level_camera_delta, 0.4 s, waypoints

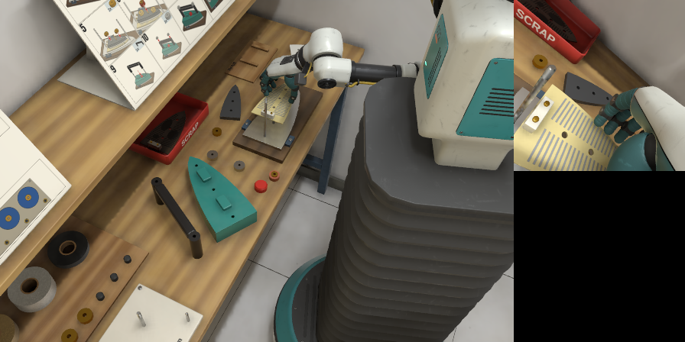R 69 932 977, 1 100 4, -89 -1 45, 55, tips 15 13 124, 21 83 125, 4 82 126, -12 77 122, -28 79 109. Base. Camera 1035, 1 79 61, 100 -1 0

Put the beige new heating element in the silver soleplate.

R501507500500500499485t502522496i500487498m500492499r500500500l500500500 B500500500
